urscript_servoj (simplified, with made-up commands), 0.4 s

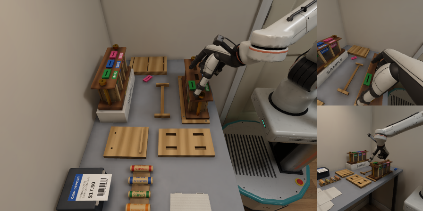R joints -33 -8 121 -74 85 123, 534 84 179, 49 2 -87, 8 -100 2, 100, tips 22 -16 175, 22 149 176, 9 62 105, -14 57 94, -30 55 84. Torso joints 377. Base. Camera 609 644 620, 9 -67 -73, -99 -10 -3
servoj([-0.5783, -0.1403, 2.1206, -1.2989, 1.4809, 2.1455])
rq_move(68)
set_thumb([0.022, -0.016, 0.175])
set_index([0.022, 0.149, 0.176])
set_middle([0.009, 0.062, 0.105])
set_ring([-0.014, 0.057, 0.094])
set_little([-0.030, 0.055, 0.084])
set_torso([0.377])
set_base([0.000, 0.000, 0.0000])

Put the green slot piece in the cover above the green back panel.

servoj([-0.5569, -0.1772, 2.1387, -1.2714, 1.4160, 2.0630])
rq_move(87)
set_thumb([0.022, -0.007, 0.177])
set_index([0.022, 0.139, 0.178])
set_little([-0.030, 0.056, 0.084])
set_base([0.000, 0.000, -0.0001])
